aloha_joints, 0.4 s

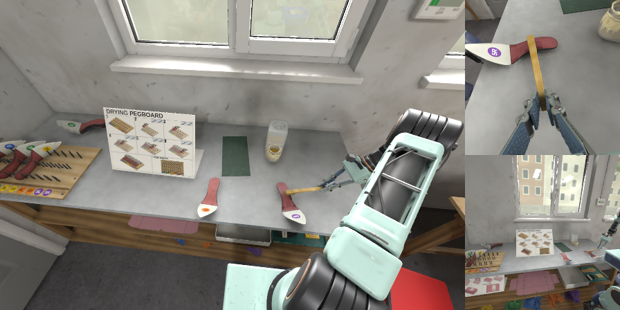R joints 35 69 -7 69 31 76 18, 477 -210 45, -10 61 -79, 97 25 7, 13. Torso joints 408. Base. Head 6 49. Camera -2 143 762, 66 7 -75, 10 -99 0
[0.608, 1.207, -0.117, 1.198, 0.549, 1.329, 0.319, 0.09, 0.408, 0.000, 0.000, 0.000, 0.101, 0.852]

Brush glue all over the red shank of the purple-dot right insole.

[0.577, 1.147, -0.109, 1.327, 0.560, 1.245, 0.307, 0.07, 0.408, 0.000, 0.000, 0.000, 0.098, 0.850]
